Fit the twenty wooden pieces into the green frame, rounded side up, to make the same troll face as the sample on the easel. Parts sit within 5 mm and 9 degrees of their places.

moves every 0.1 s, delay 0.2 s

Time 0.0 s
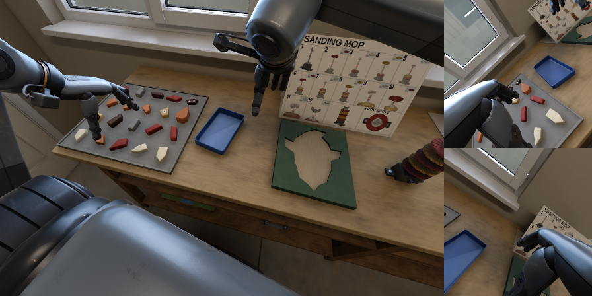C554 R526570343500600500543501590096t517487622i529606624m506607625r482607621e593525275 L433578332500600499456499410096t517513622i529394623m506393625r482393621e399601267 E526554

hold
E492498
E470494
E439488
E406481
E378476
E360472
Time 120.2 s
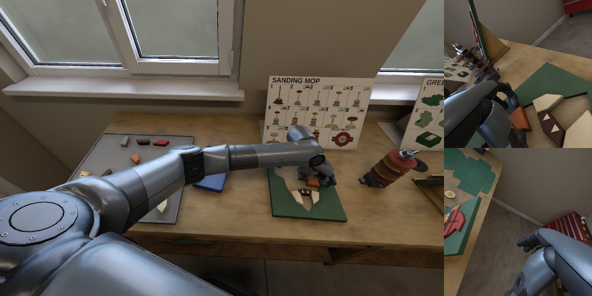C548 R676539277475597497585520451096t517487622i529606623m506607625r482607621e616509221 L584642336498600500402498517029t516485608i527424609m506455564r486457557e475587319 E522548

L457481513499487500500m500500506r500501505
L447490516500483500500r500501505
L442496517500482500500m500501504
L441498517499482501500m500500502
L441500517499481501500
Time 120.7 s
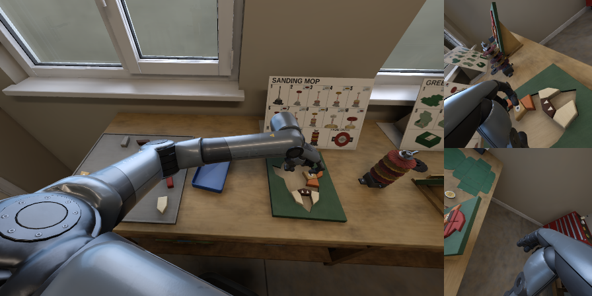C548 R676539277475597497585520451096t517487622i529606623m506607625r482607621e616509221 L564632342499600500400499494030t517486608i527422609m506456573r487459565e451590321 E522548

L441501517500481501500
L440501518500481501500
L440501518500481500500
L441501517500481500500e454492481
L441501517499481501500
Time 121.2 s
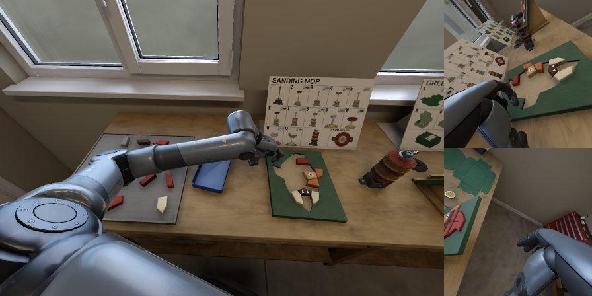C548 R676539277475597497585520451096t517487622i529606623m506607625r482607621e616509221 L532631351499600500409499460030t517486608i527422609m506456575r487459566e423592313 E522548

L442501517499481501500
L442501517500482501500
L441500518500482501500
L441500518500481501500
L442501517500481500500
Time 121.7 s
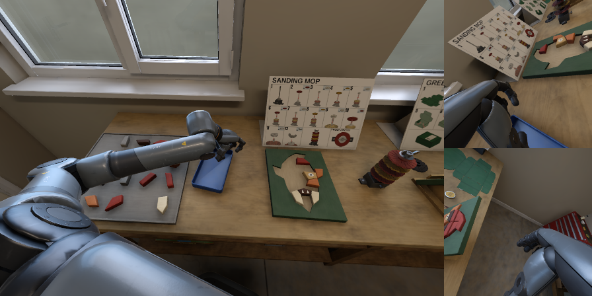C548 R676539277475597497585520451096t517487622i529606623m506607625r482607621e616509221 L501631361499600499428498430030t517486608i527422609m506456575r487459566e402585301 E522548

L442501517500481500500
L442500517500481501500
L442500517500482501500
L442500518500482501500e485483483
L442500518500481501500e488485485
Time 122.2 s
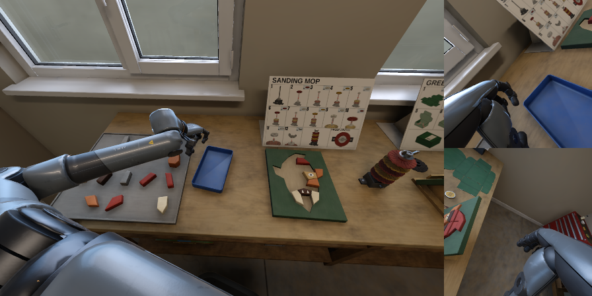C548 R676539277475597497585520451096t517487622i529606623m506607625r482607621e616509221 L469631370499600499458498409030t517486608i527422609m506456575r487459566e389576289 E522548

L442500517500481501500
L442500517500481500500
L442501518500481500500
L443502518500482501500
L444505517500482501500e499499498
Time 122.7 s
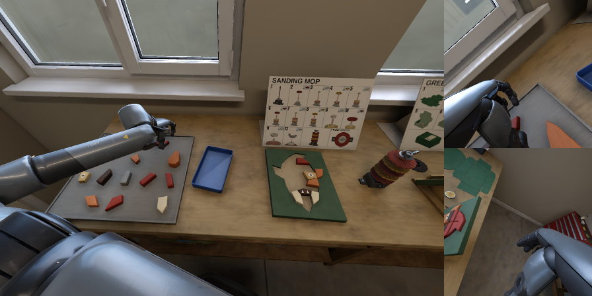C548 R676539277475597497585520451096t517487622i529606623m506607625r482607621e616509221 L437631380500600498492498400030t517486608i527422609m506456575r487459566e384571282 E522548

L448509516500483501500
L460514512500487501500
L473518508500491501500
L487514504
L496508502
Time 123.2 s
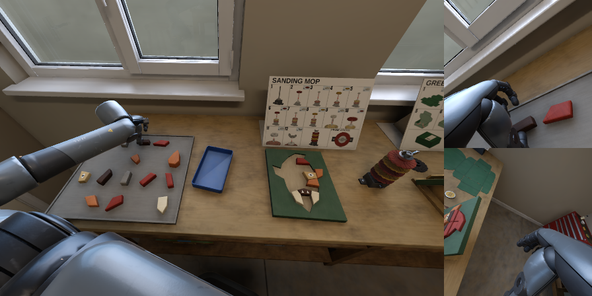C548 R676539277476597497585520451096t517487622i529606623m506607625r482607621e616509221 L411636388499600498521498402030t517486608i527422609m506456575r487459566e385573281 E522548

hold
L500501500501499500500
hold
L500500499500500500500
L500501499t500497500i500503500
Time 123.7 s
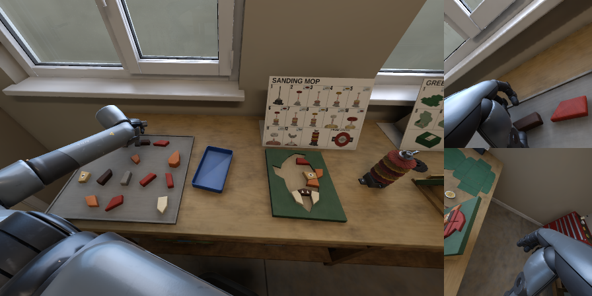C548 R676539277476597497585520451096t517487622i529606623m506607625r482607621e616509221 L408640389499600498524499403030t517486608i527422609m506456575r487459566e385575281 E522548

L500507500t500495500i499505500
L501514500
L500516501t500496500i499505500
L500514501t500497500i499505500
L500509500t500497500i499505500
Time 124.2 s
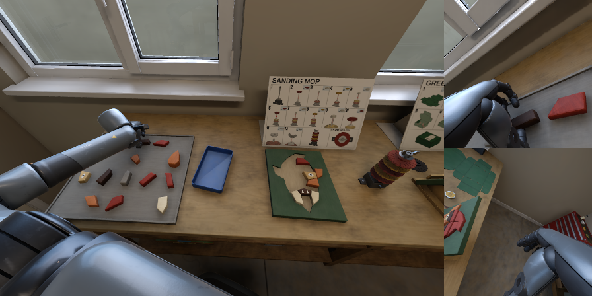C548 R676539277476597497585520451096t517487622i529606623m506607625r482607621e616509221 L409645389499600498523498403023t517481608i526427609m506456575r487459566e386578282 E522548

L500503499t500497500i499505500
Lt500497500i500505500
Lt500497500i500505500
Lt500497500i500505500
Lt500497500i500505500
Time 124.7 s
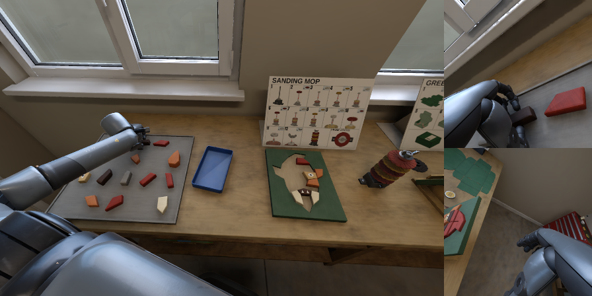C548 R676539277476597497585520451096t517487622i529606623m506607625r482607621e616509221 L408647389499600498524499403014t517476608i526435609m506456575r487459566e387579282 E522548

Lt500496500i500505500
Li500505500
Lt500496499i500505499
Lt500500499i500501499
Lt501498498i500503498m500500498r500500499
